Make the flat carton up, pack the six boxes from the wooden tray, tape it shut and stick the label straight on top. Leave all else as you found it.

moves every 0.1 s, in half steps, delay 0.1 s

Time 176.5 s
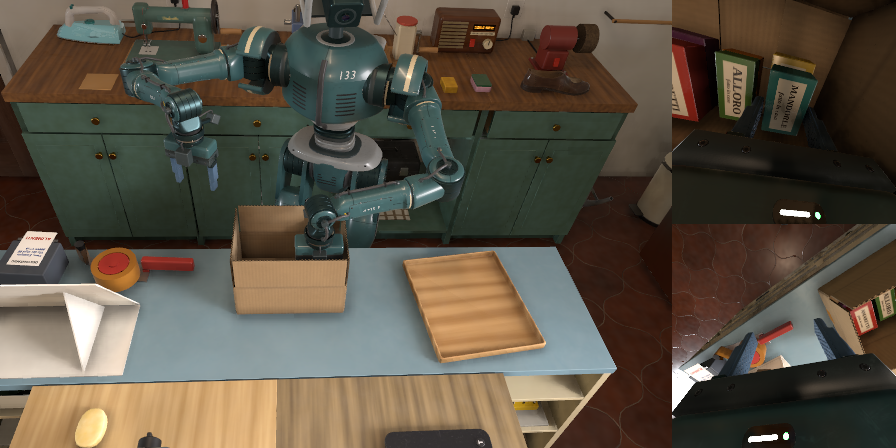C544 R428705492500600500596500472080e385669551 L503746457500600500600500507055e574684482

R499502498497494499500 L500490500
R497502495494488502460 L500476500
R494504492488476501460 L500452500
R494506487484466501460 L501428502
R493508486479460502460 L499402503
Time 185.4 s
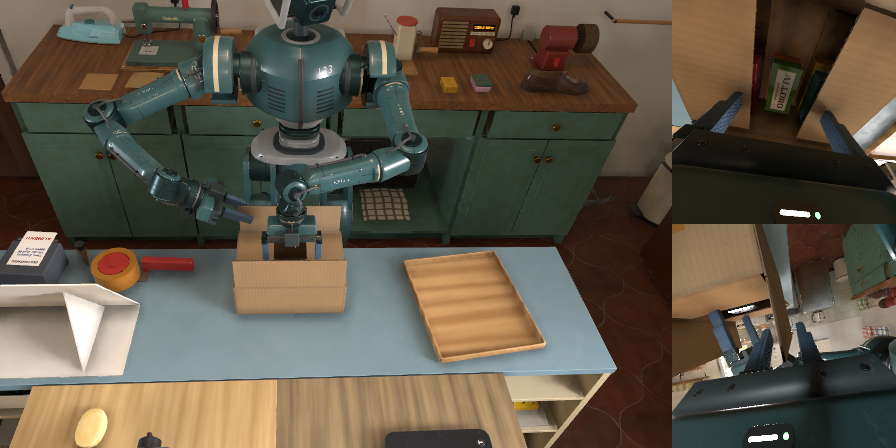C544 R463722485590544507493498600024e362693536 L487737458501598483600500507110e554679500

hold
hold
hold
hold
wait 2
R499500498507500500500
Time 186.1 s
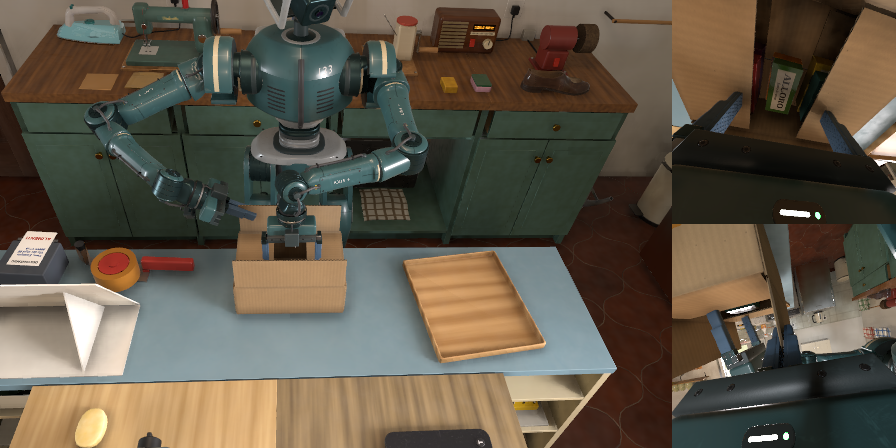C544 R464722485590544507493499600003e362693536 L487737458501598483600500507110e554679500

R498502497513500501500
R499502491522500500500
R499504488530500502500
R500504486537500502500
R499506484539500501500
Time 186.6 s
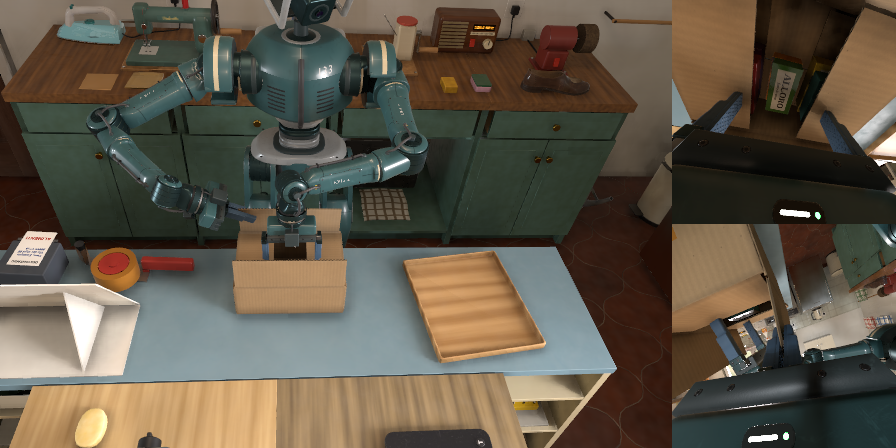C544 R464722483589543514493482598003e364694533 L487737458501598483600500507110e554679500

R499508484540500502500e522506468
R499510484542502501500e522504468
R499512484543502503500
R499514484544500502500 L500502500
R500514486542500501500 L500486500
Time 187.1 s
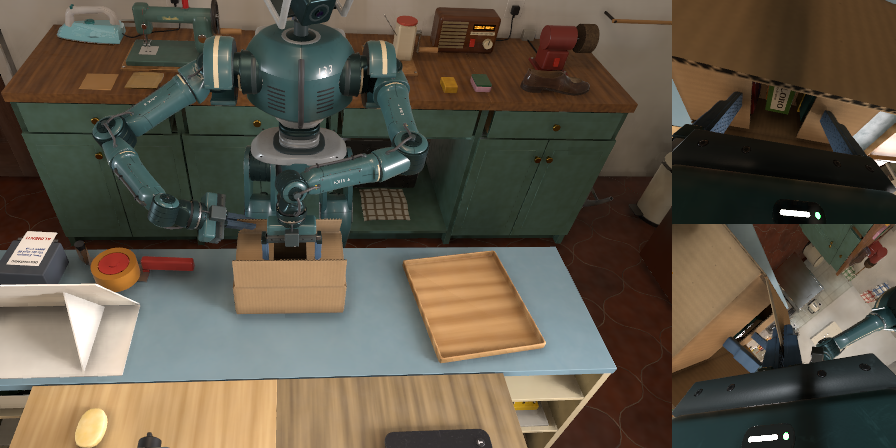C544 R464724478588537530494447585003e372697523 L487737458501598483600500507110e554679500

R500516486542502501500 L500466500e501474497
R499516488542502501500 L500440500
R499516488539502501500 L502418499
R500514493529502500500 L500408500
R499510496520502501500 L500410500501496502500
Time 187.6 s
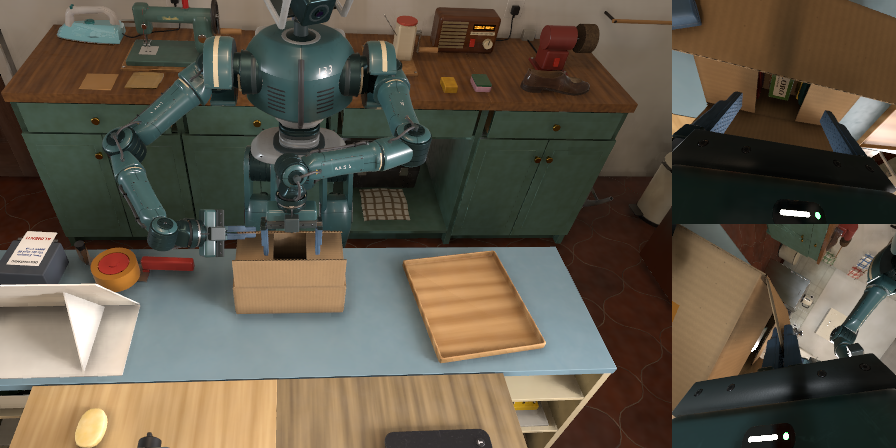C544 R464727475587529540495424565003e378699518 L487724458501598483600500507110e554673499

L499426498506484506500
L501448497511470512500
L501474494517454518500
L503492493520440523500e507504500
L502500492522434526500
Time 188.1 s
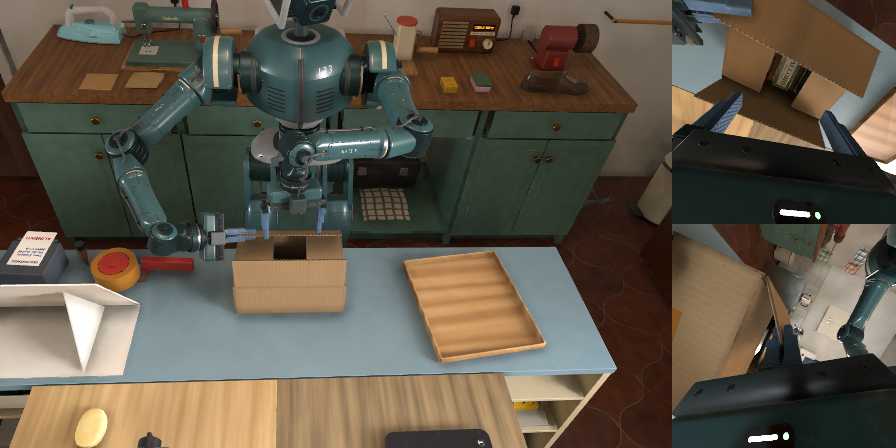C544 R464727474587527541496421561003e380700517 L487709457493599493592509539110e555667499

L502500492522432526500
L501500490523434528500
L498500489522434526500
L499498488522434526500
L499498488522432526500
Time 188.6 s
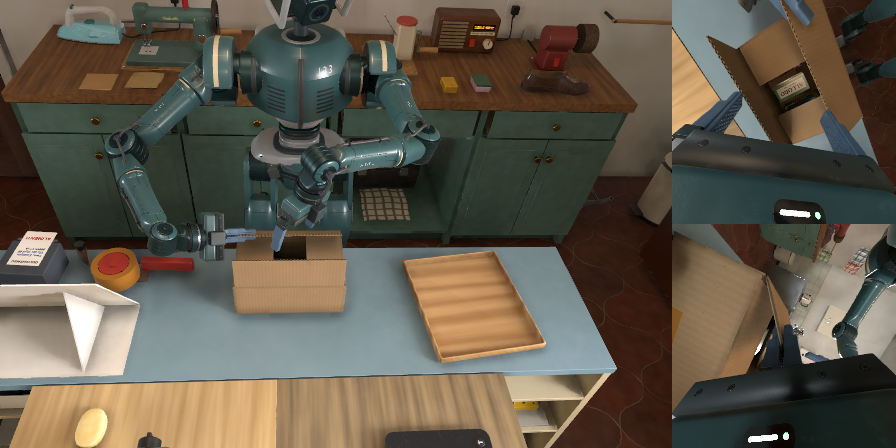C544 R464727474587527541496421561003e380700517 L487709455473596502555514583110e559672500

L501498487522432526500e535522510
L501500487522436526500e535518510
L501510490519448521500
L499522491513460516500
L499538496508476509500
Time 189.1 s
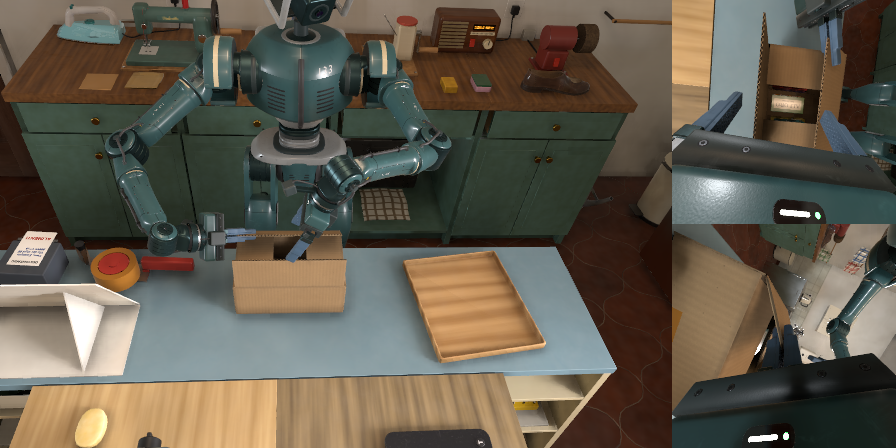C544 R464727474587527541496421561003e380700517 L487711452452587498498502600110e568679503

L500546500
L499542510
L499530520
L499518527
L498508530
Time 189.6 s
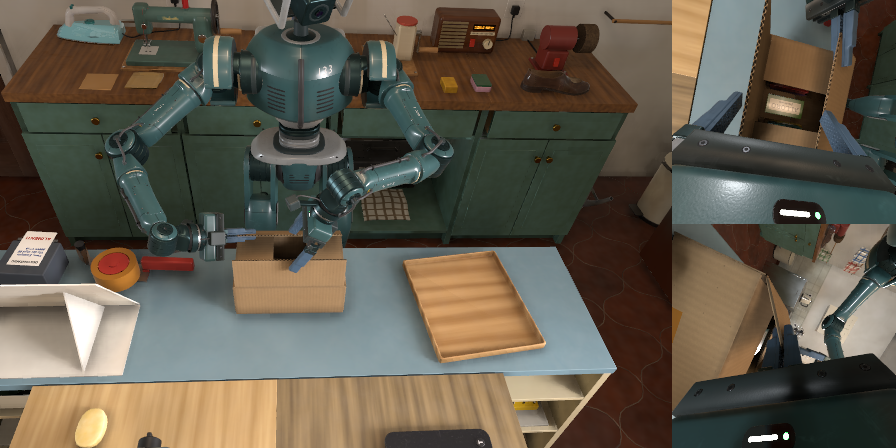C544 R464727474587527541496421561003e380700517 L487719454450587497494500600110e570684504

L498506530
L498508530500500500500
L497510531
L498514530
L496516527
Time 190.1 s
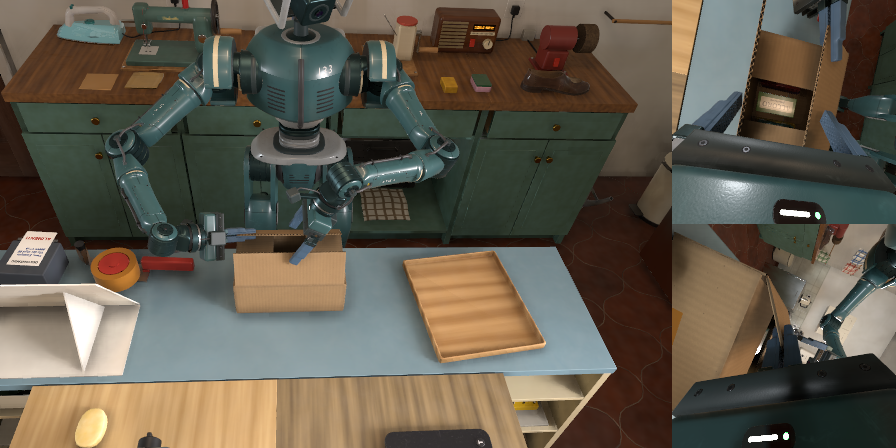C544 R464727475587527542495420560003e380700517 L487721461450586495493502600110e575686507

L497518521
L497522514
L498524508504502499484
L499522506
L499520506506500498472
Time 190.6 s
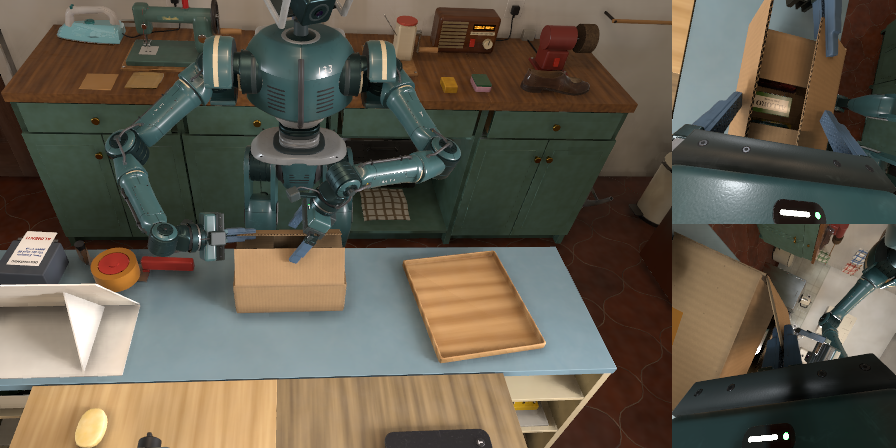C544 R464727475587527542495420560003e380700517 L486724464450586494494503600101e576688508

L499516506
hold
L501510502
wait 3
R501502497
hold
hold
L500500500500500500500
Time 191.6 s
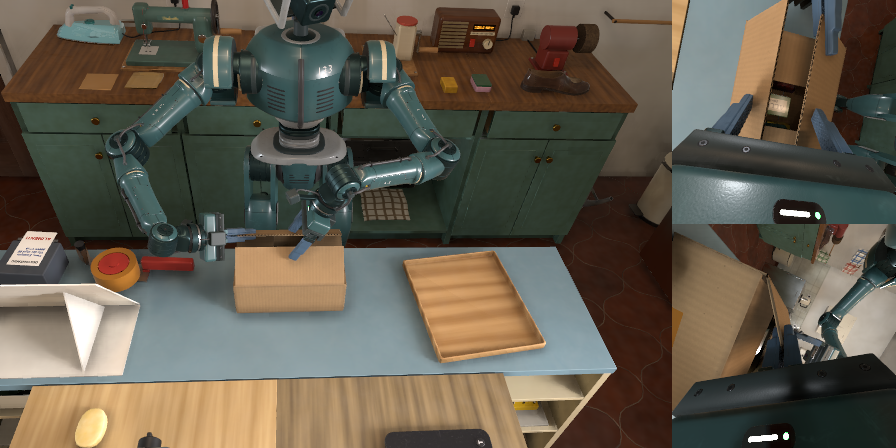C544 R464727475587527542495420560003e380700517 L486724464450586496493501600083e576689508

hold
L500502500
hold
L500500500500500500500
hold
hold
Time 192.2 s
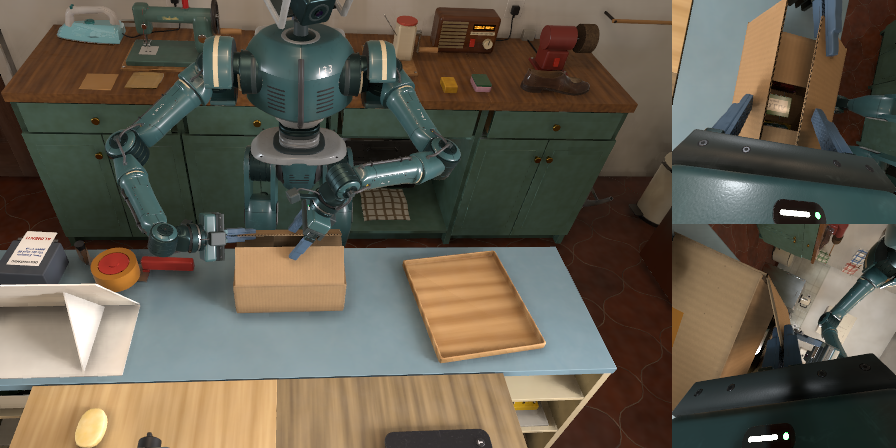C544 R464727475587527542495420560003e380700517 L486724464449586494493503600083e576689508

hold
hold
L501510504504500499504
R499502496500504500523 L500516507506500498500
L502516506
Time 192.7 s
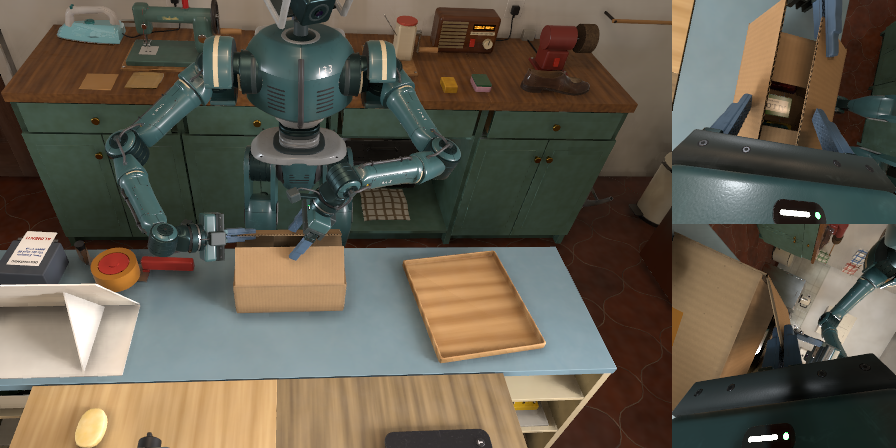C544 R464727475587527542495420560003e380700517 L486724464449586495493502600087e576689508

L502512506503498498500
R497500499 L501510504503498498500
R493500500
R480500499
R465500497
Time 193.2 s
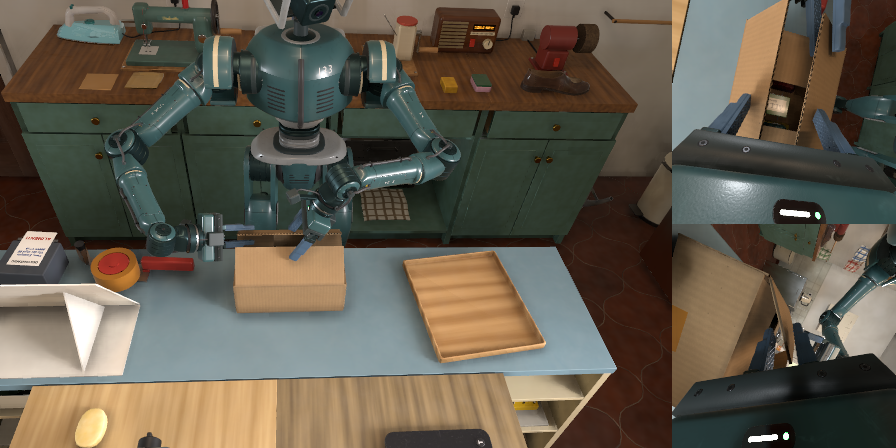C544 R462728474587527541496420560026e379700518 L486725465450586495492501600088e576689508

R449500495
R442498495
R440492497 L501512502
R442484495 L501514502
R445472496 L503522501
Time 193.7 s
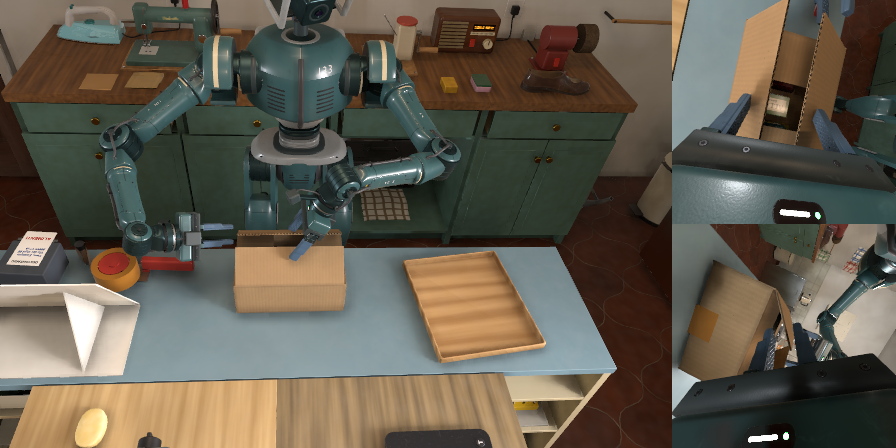C544 R448726473588527540496420560026e375698521 L486725465450586495492501600088e576689508

R449466495501498502500e484476506 L503528501502500499490
R450470497497496507500e485472503 L503534501501500497490
R450480497491492516529e487468499 L501534502501500497481
R448500501482484531500 L502536499
R449520503475478545500 L502536499503500498490
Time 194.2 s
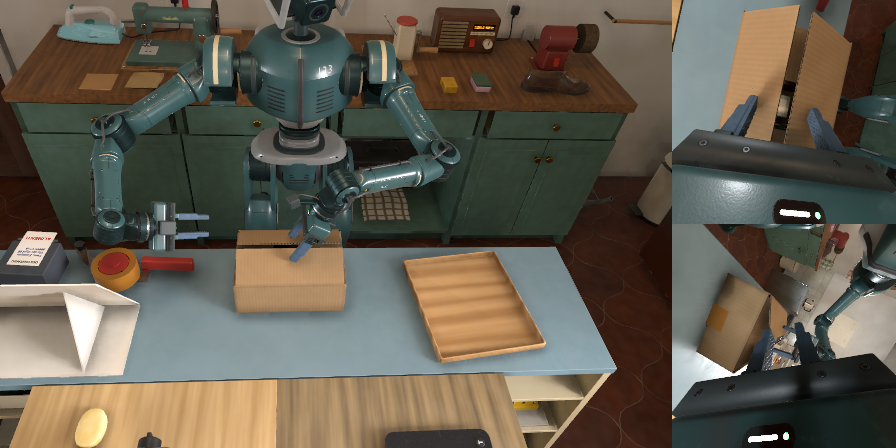C544 R435720472583535542500423564035e371692522 L486729465450586495491501600067e576691509

R447530504469474554500 L502536499
R445536503468472557500 L502534499
R443534502468470557500 L503534501
R442534500467472558500 L503532501
R441530498467472558500 L503528501
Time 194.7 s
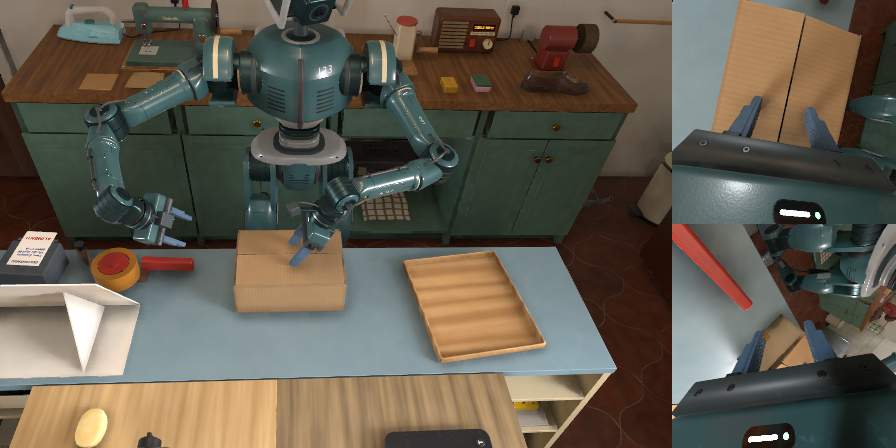C544 R421728473544580541514449585055e370684521 L486734465450586496492500600060e576694509

R440528497467472558500e490474507 L502522499
R442526495468472557500 L502520499501500497503
R441524494468472557500 L503520501501500497503
R443522494470472556500 L501520502
R446518495469476552500 L501518502501500497497
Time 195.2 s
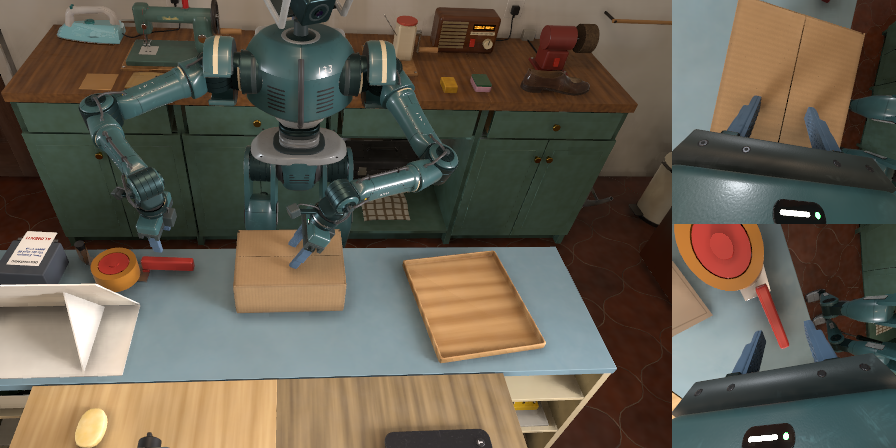C544 R405735472489598517508484598055e367679523 L486735465449586495491501600062e576694510

R461514495478482539500
R475508495486488526500
R488504496494494513500
hold
R499502498498500501500
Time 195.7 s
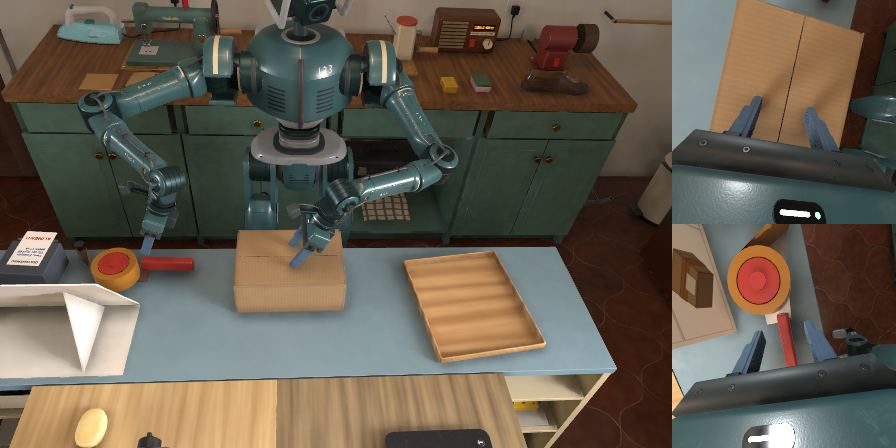C544 R398737471463593499498500600055e365679525 L486735465449586495491501600060e576695510

R499502498
hold
hold
R501512497
R499524498
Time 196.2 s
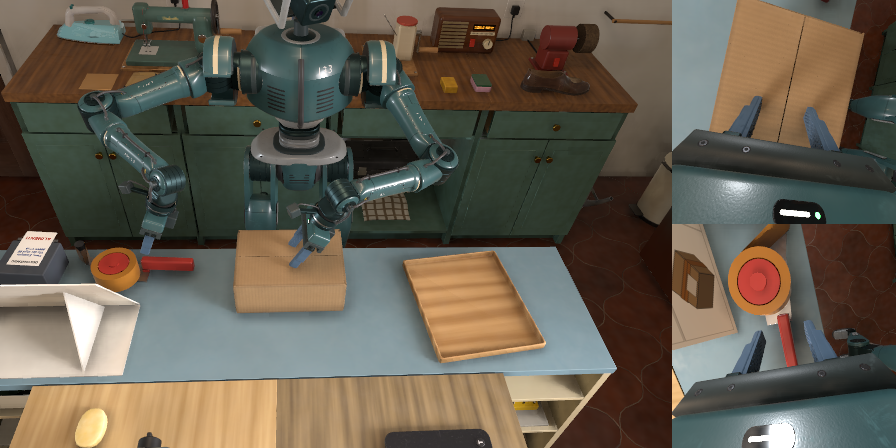C544 R398737471463593499498501600055e365679525 L486735465449586495491501600060e576695510

R498544497502502499500
R497558495
R497564495500502500500
R498560497500502500500
R498552497
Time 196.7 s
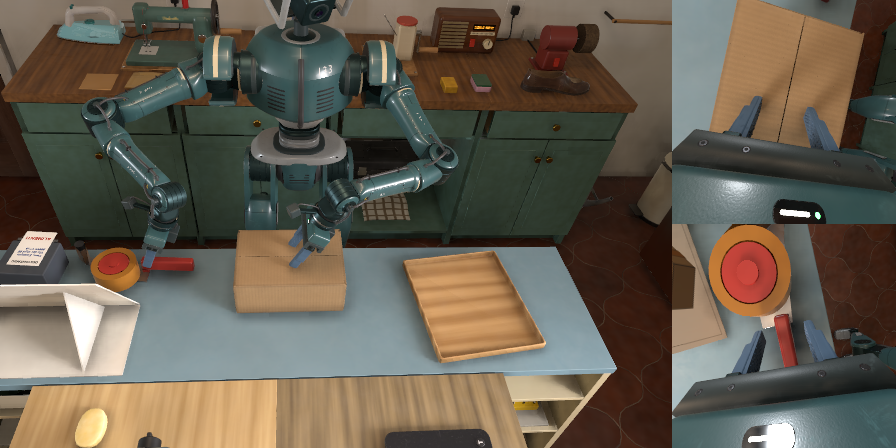C544 R397752471463593500499500600055e367684524 L486735465449586495491500600060e576695510

R499544498500500500460
R500534500500500500460
R502524499500500500460
R499514498500500500460
R499506498500500500465
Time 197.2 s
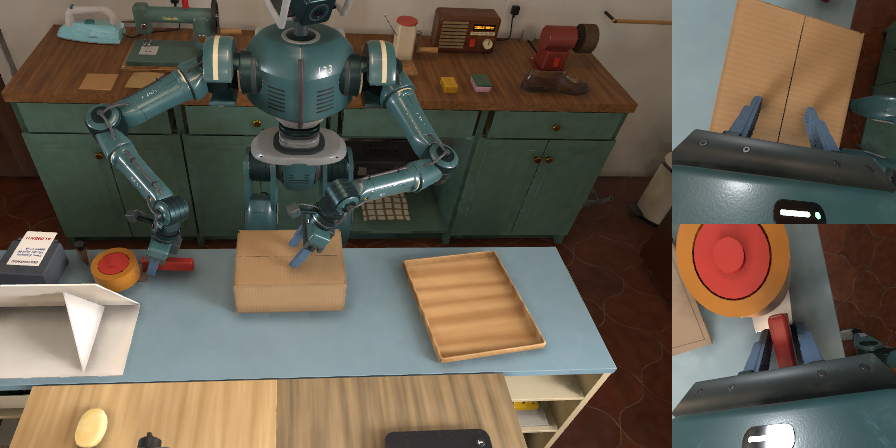C544 R397759471463593500500500600030e368687524 L486735465449586495491500600060e576695510

hold
hold
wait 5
R502494499e499490498
R504484499
R508466497499502498500
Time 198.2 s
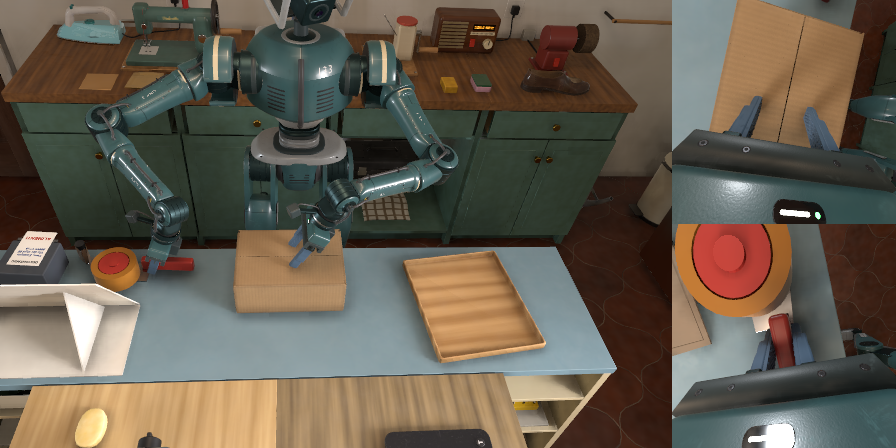C544 R397759471464593500500500600022e368686524 L486735465449586495491500600060e576694510

R508450497496506498500
R504430492492514488500
R501418490488522479500
R496410486484530472500
R493406486482532469500
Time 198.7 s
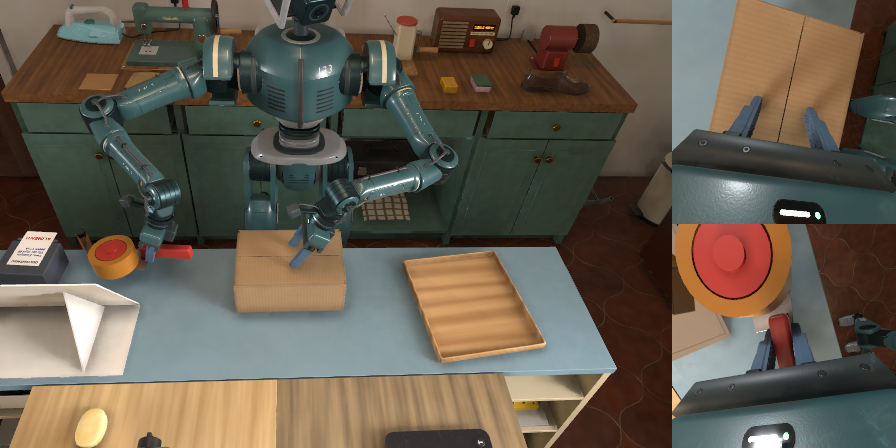C544 R398743470476597498512505599022e363680529 L486735465449586495491500600060e576694510

R487406484481534467500
R485408484481534467500
R479412483482534466500
R476414482482534466500
R475418481482536466500
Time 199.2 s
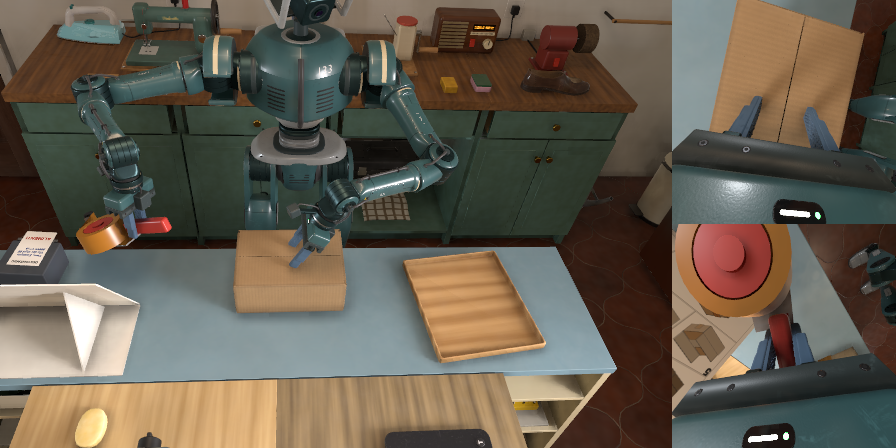C544 R395722466503599487542511590022e357674539 L486735465449586495491500600060e576694510

R473426482481536467500
R472438480481534467500
R471448481481534467500
R471458481482534466500
R471464481482534466500
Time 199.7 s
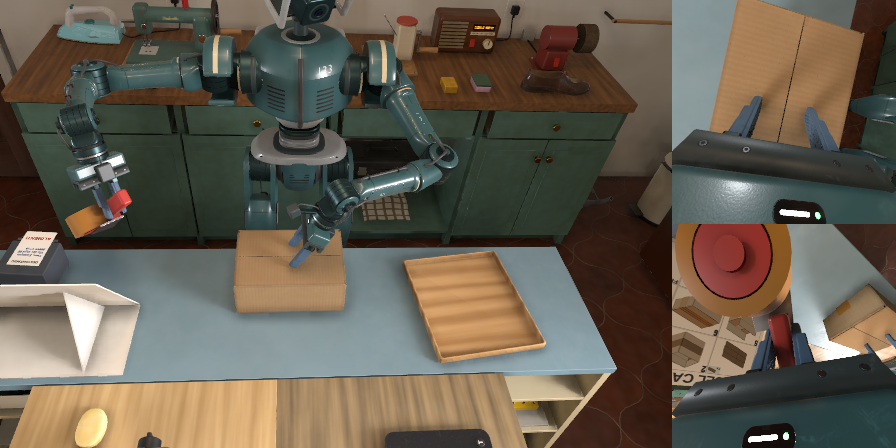C544 R388703461529588463574504568022e353670554 L486735465449586495491500600060e576694510

R471468481482534466500
R469472482482536466500
R468478481482536466500
R468482481482536466500
R466482482481534464500
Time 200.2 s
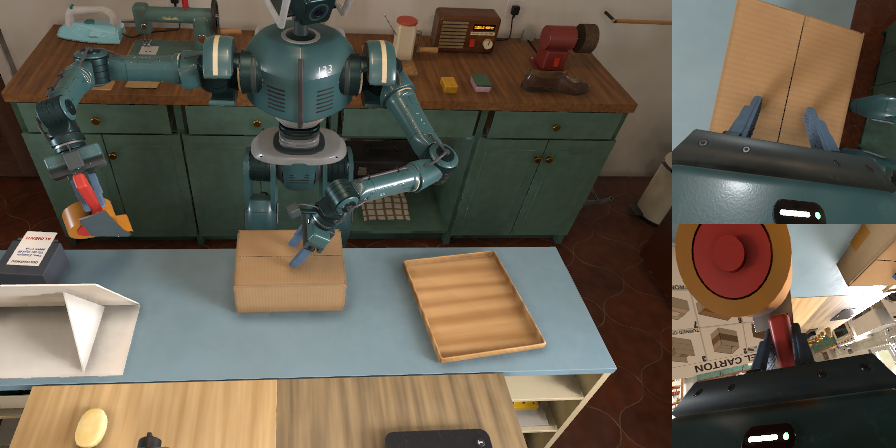C544 R381696457539571441589488544022e352668563 L486735465449586495491500600060e576694510

R466482484481534464500
R465478483482534466500e499498532
R466476482484534465500e500504522
R466474482484534465500
R467478486483532468500
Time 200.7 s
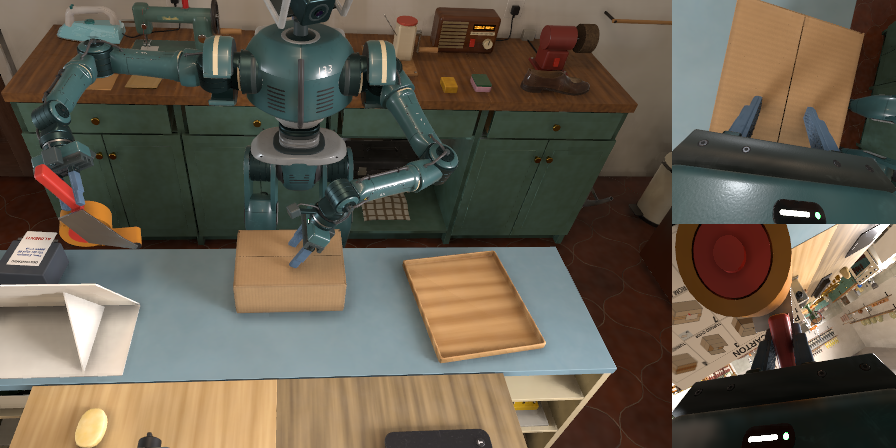C544 R371690451535544418590460517022e352667573 L486735465449586495491500600060e576695510

R475482491487524477500
R483488492493514486500
R492494496497506492500
hold
R499498498499502498500
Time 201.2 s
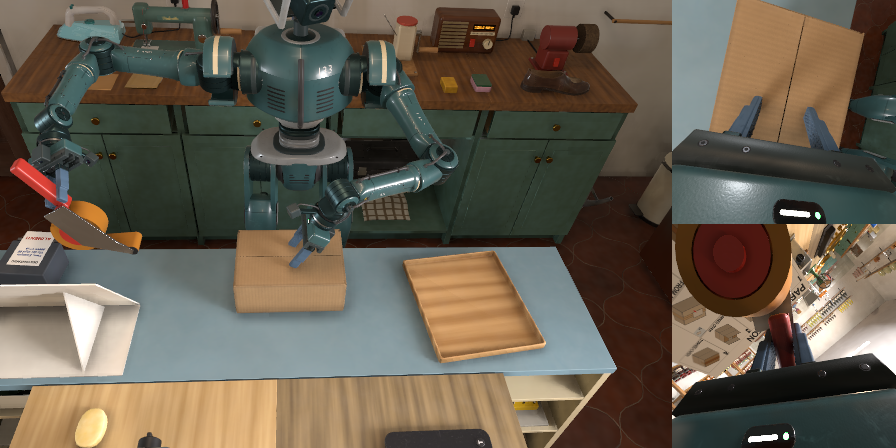C544 R366687449528532410585447507022e352667575 L486735465449586495491500600060e576695510

hold
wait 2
L500518500
L497518499 B500501500
L494518499 B500503500
L492518498 B500505500
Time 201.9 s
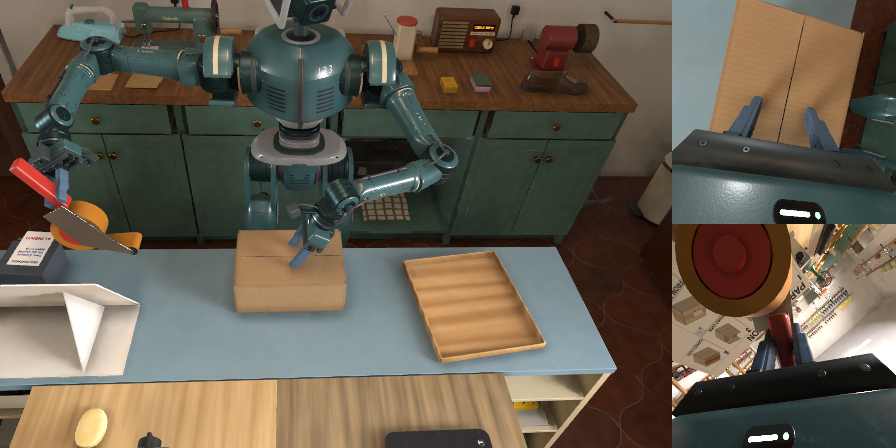C544 R366687449527532409584447507022e352667575 L486735465450586495491500600060e576695510

L489518498 B500506500
L486518497 B499507500
L483518497501500497500 B499508500
L482518498 B500509500
L477518498 B500511500
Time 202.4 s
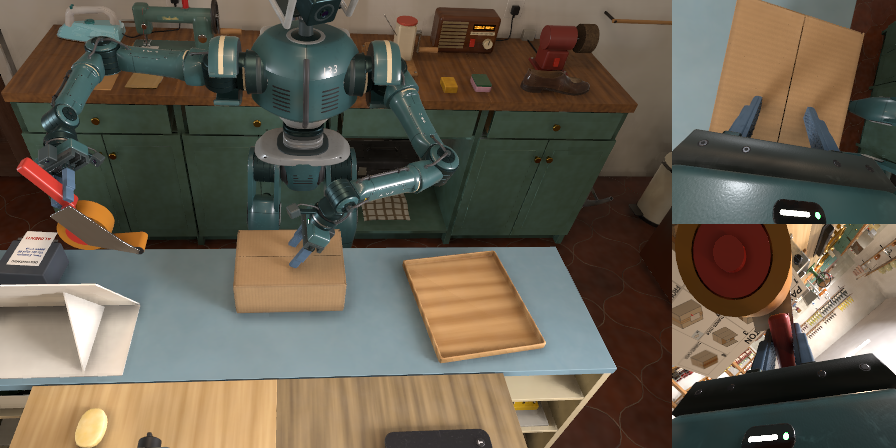C544 R370687450527532409584447507022e355667575 L486735465450586496491500600060e576695509

L474518498 B499512500
R502498499 L473518496 B499513500
L472518497 B499514500
L469518497 B499515500
L466518496e470498491 B499516501
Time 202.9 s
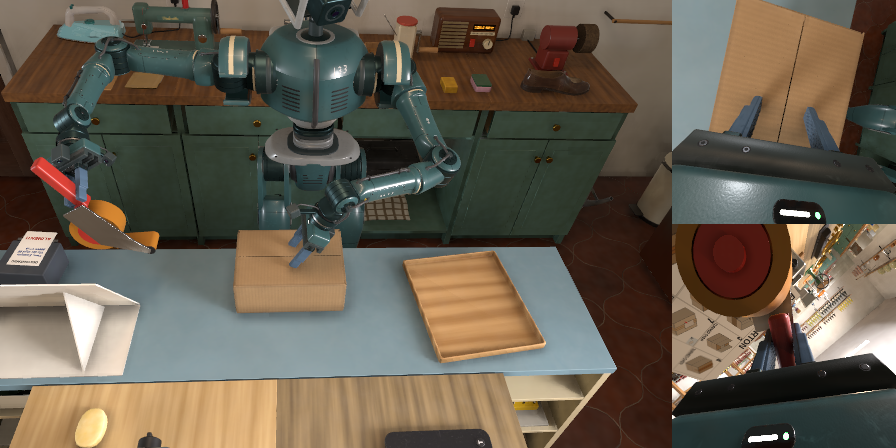C544 R377687450527532409585447507022e361667576 L486735465450586496491500600059e577695508

L466518496 B500516501
L466518496 B500517500
L466518496 B499517500
L465518494 B499517500
L463518495 B499517500
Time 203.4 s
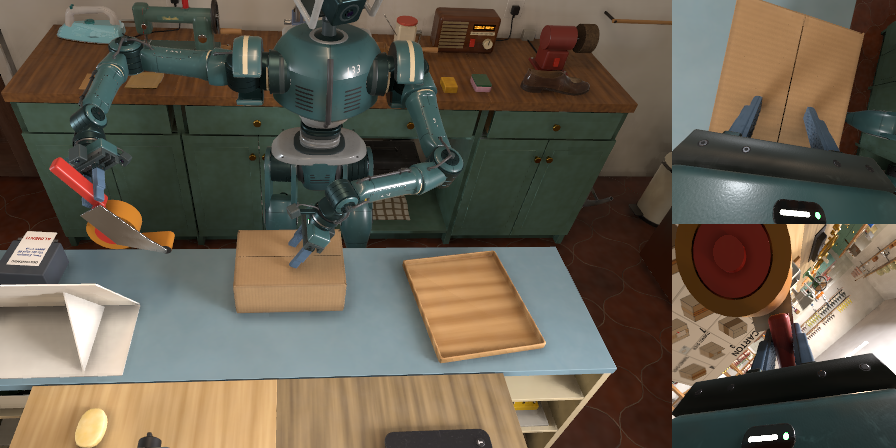C544 R386687451528532409584447507022e372667577 L486735465449586496491500600059e578694506

L463518495 B499517500
L463518495 B499517500
L463518495 B499517500
L463518495 B499517500
L466518496 B499516501
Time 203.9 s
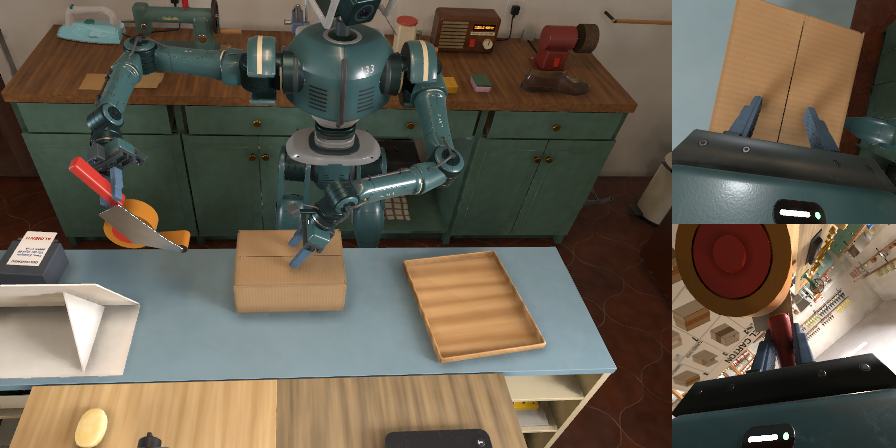C544 R394687452528532409585447507022e379667578 L486735465450586496491500600059e578693506

L467518498 B500515501
L469518497 B500515500
L471518495 B499514500
L473518496 B499513500
L476518497 B499512500
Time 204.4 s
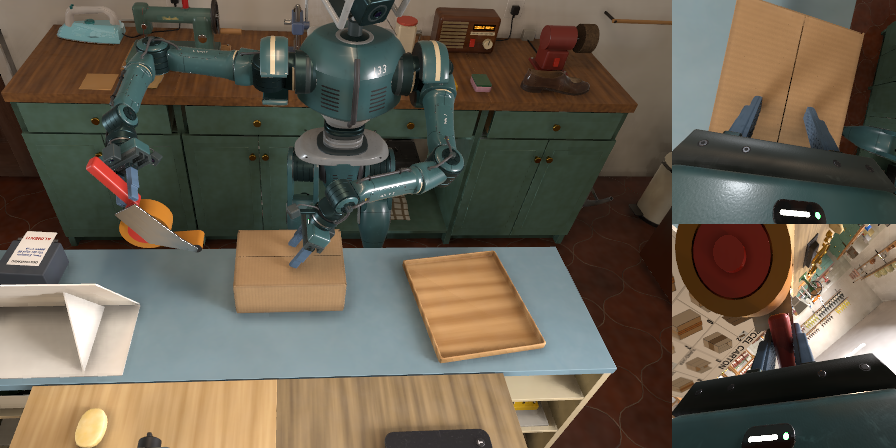C544 R403687453528532409584447507022e388667578 L486735465450586496491500600059e578693506

L477518498 B500511500
L479518497 B500510500
L483518497 B500508500
L486518497 B499507500
L489518498 B499505500
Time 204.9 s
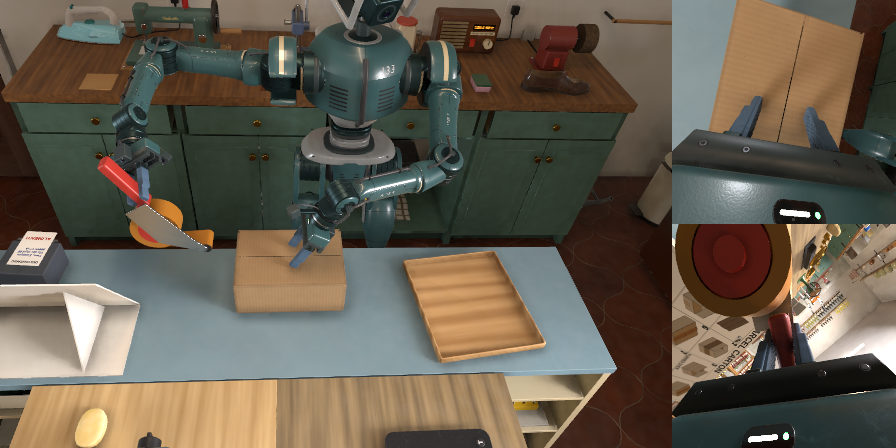C544 R408687454528532409584447507022e393667579 L486735465450586496491500600059e578692507

L492518498e488500501 B500504500
Le493500500
L497518499 B500501500
hold
hold
hold
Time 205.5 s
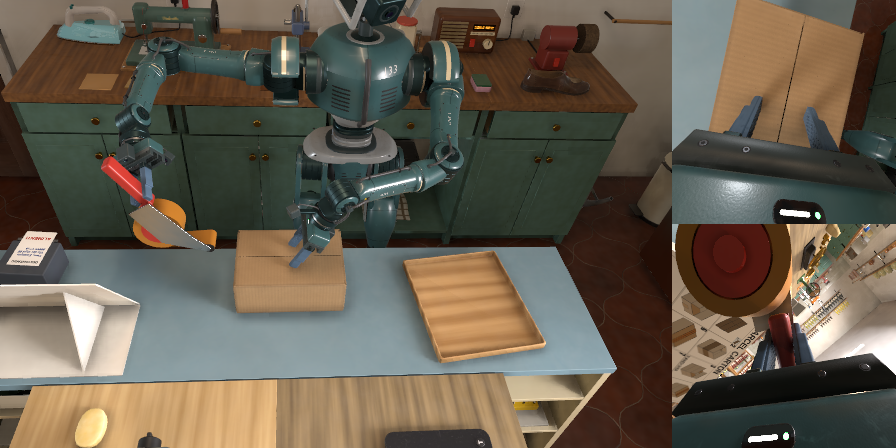C544 R409687454528532409584447507022e394667579 L486735465450586496491500600059e578691507

L499500498500500500500
R499504498
R500510500e500510500 Le499506498
R500516500e500520500 Le499512498
R500524500e500528500 Le501516497
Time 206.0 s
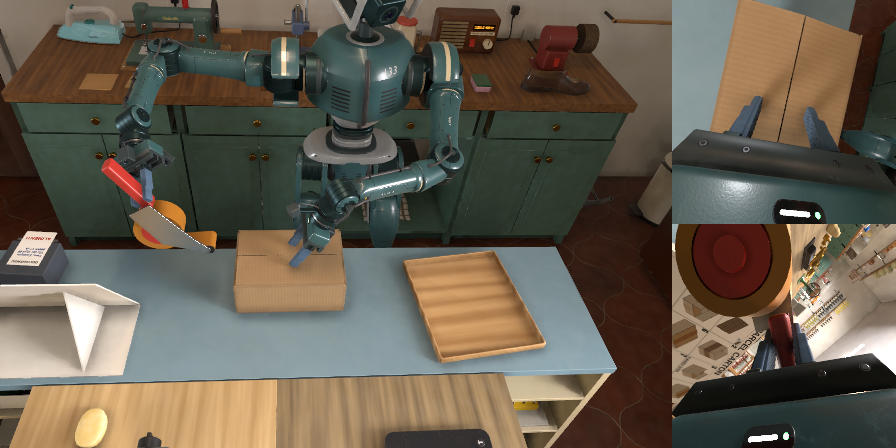C544 R409689454528532409584447507022e394669579 L486734465449586496491500600059e578692506

R499530498e500532500 Le499516496
R500536500e500536500 L500504500e499520496
R500538500e500540500 Le498522497
R500540500e500540500 Le498522497
R500538500e500542500 L500506500e498522497
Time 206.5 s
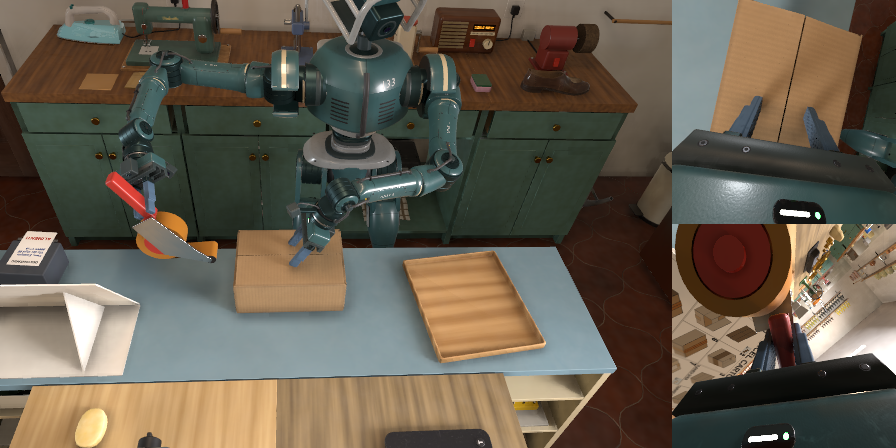C544 R409699454528532409584447507022e394678579 L486734465449586495491500600059e579697505

R500538500e500540500 Le498520497
R500532500e500536500 Le496518498
R500528500e500530500 Le496516498
R501522502e500522500 L500508500e496514498
R501514502e500514500
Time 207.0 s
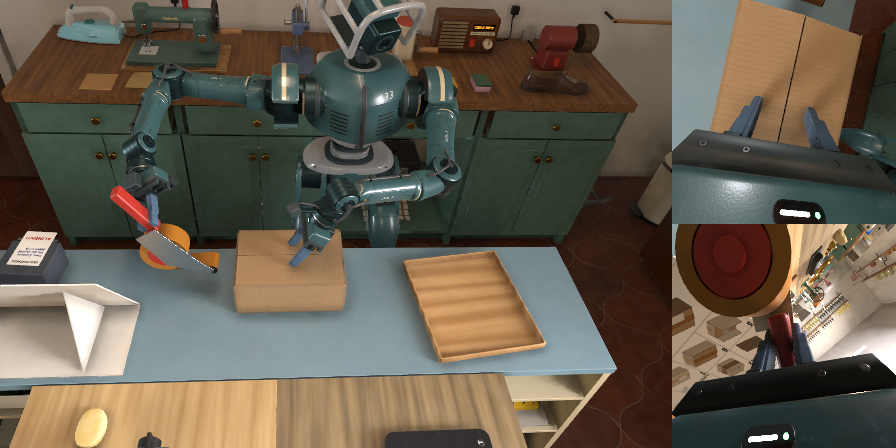C544 R409707454528532409584447507022e394687579 L486734465449586495491500600059e578701504

R500504500e500506500
hold
hold
hold
R513514501501502497500 L500510500
R526528502502504496500 L500512500
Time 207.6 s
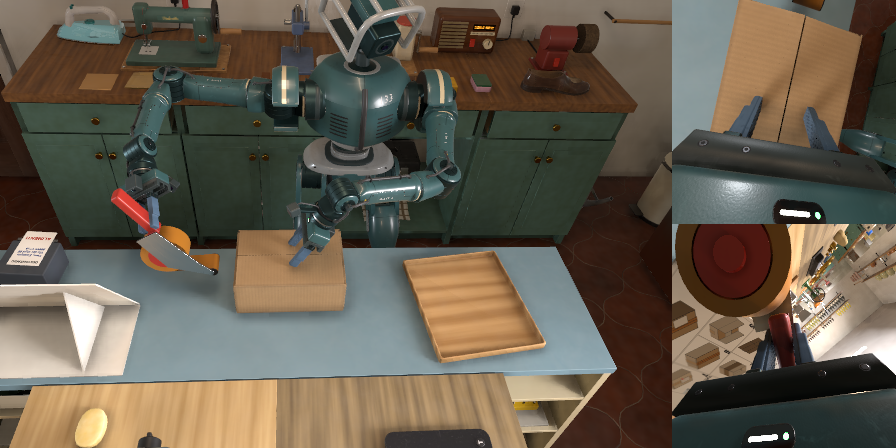C544 R409708454528532409584447507022e394688579 L486734465449586495491500600059e578701504

R533530502502504496500 L500514500
R533518502502504499500 L500516500
R530506502502502499500
R526494502 L500514500
R520486501
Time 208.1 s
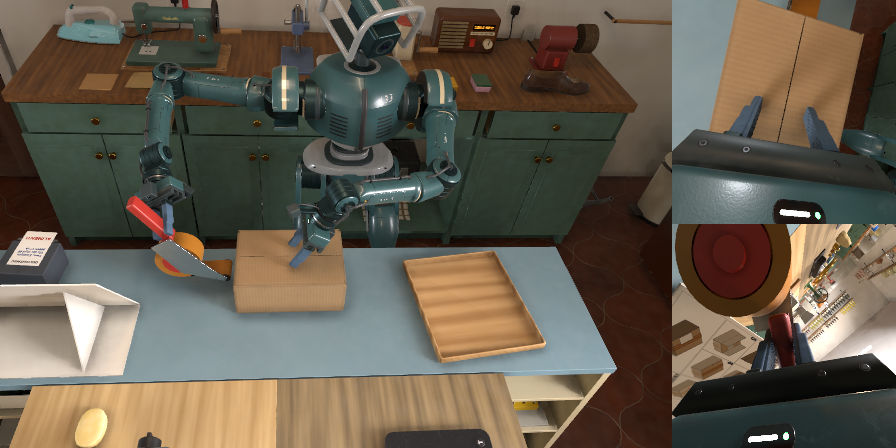C544 R416714454525533409584446503022e394685579 L486735465449586495491500600059e578702504

R517484501
R514482500
R516480499
R516476499
R513474498
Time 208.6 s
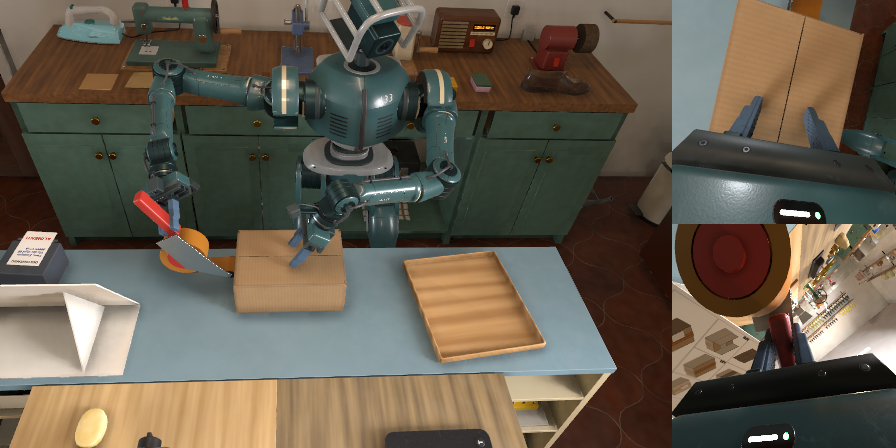C544 R420709455524533409585448503022e395682579 L486735465449586495491500600059e578702504

R512472499
R510472501
R510468501
R511470498
R511468498
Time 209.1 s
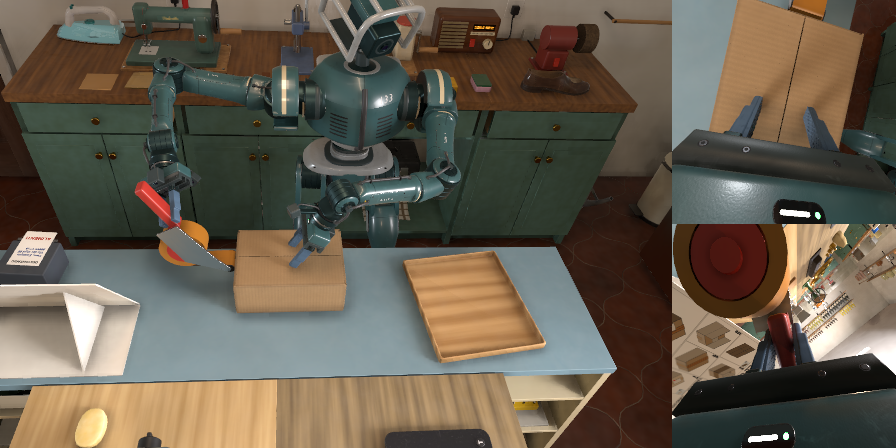C544 R421702455524534409585448503023e395681579 L486735465449586495491500600059e578702504

R511470498
R509466499e499508498
R506468498e498512497
R504474499e499506498
R509484499498500501500
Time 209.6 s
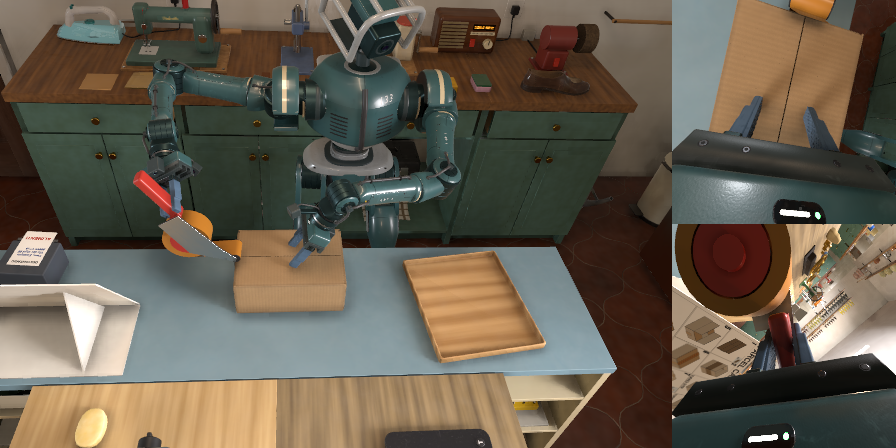C544 R423695455525533409584446503022e395683579 L486735465449586495491500600059e578702505

R520494501499500506500
R529498500498500511500
R532508501501500512500
R527512501501498512500
R526508502499498513500
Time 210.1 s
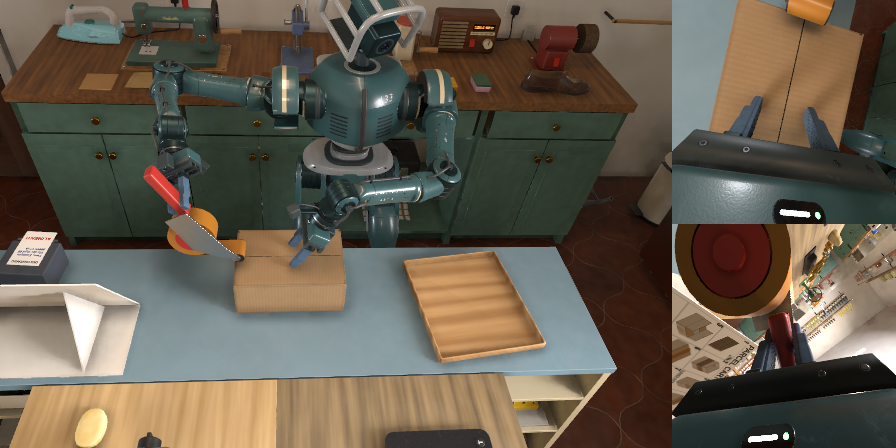C544 R428694455523534409587452504022e395683577 L486735465449586495491500600059e578702505

R530498502498500516500
R534492501499500517500
R539490501501500519500
R542488501500500522500
R549488501499500527500
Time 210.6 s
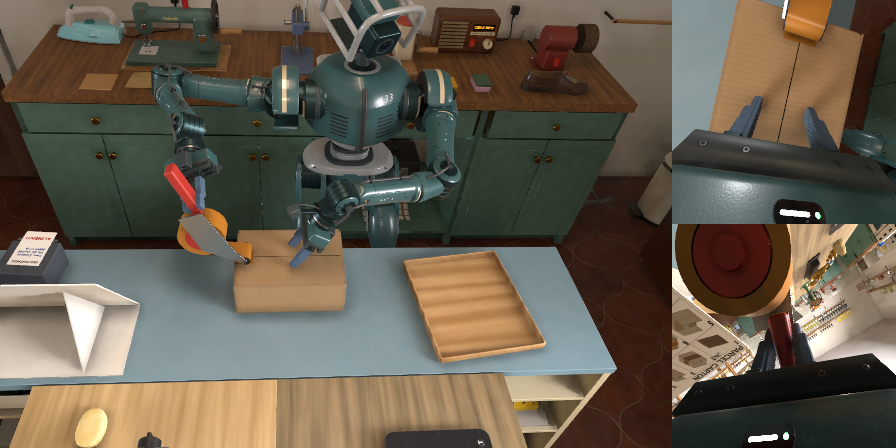C544 R436693456518536408593463504022e394685574 L486735465449586495491500600059e578702505

R552486502500500529500
R553488501500500529500
R548490500498500526500
R539492501499498520500
R522496500499498513500
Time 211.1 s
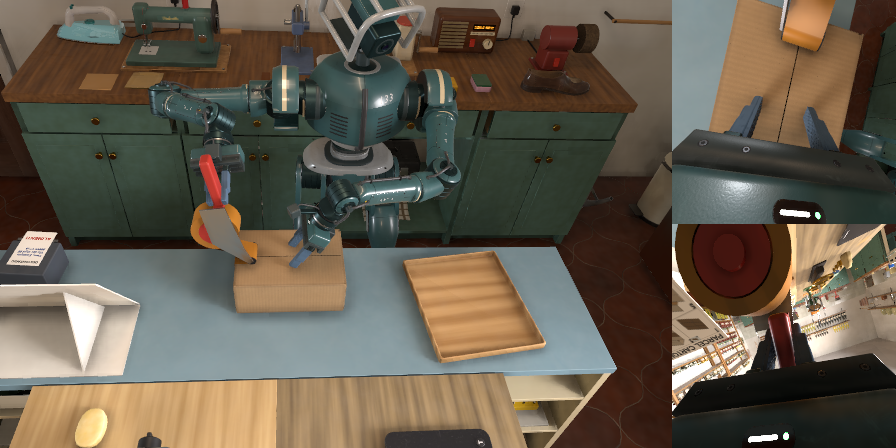C544 R449688457509537408599485504022e395691560 L486735465449586495491500600059e578702505

hold
hold
R499502498501500502500
hold
hold
